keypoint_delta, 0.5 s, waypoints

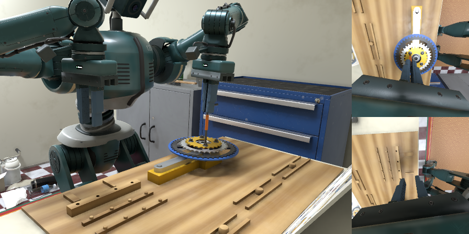R -170 152 598, 0 100 0, -85 0 53, 26. L 88 150 750, -5 100 -2, -57 -1 82, 4. Base. Camera 321, 1 23 97, 100 -4 0

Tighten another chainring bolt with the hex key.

R500500500 L501502500503501498494501503 B500500500
